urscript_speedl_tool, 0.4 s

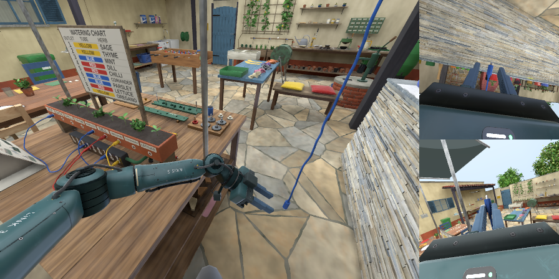R 239 -285 293, -11 -31 94, 99 0 12, 13. L 179 444 297, 83 50 -23, 27 0 96, 40. Base. Head 0 35. Camera 577, 0 58 82, 100 0 0

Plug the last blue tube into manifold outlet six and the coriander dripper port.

speedl(in_tool([0.000, 0.000, 0.000, 0.00, 0.00, 0.00]), a=5) # right
rq_move(254) # right
speedl(in_tool([-0.053, 0.014, 0.084, -0.01, 0.02, 0.01]), a=5) # left
rq_move(162) # left
set_base([0.000, 0.000, 0.000])
set_head([0.00, 0.00])
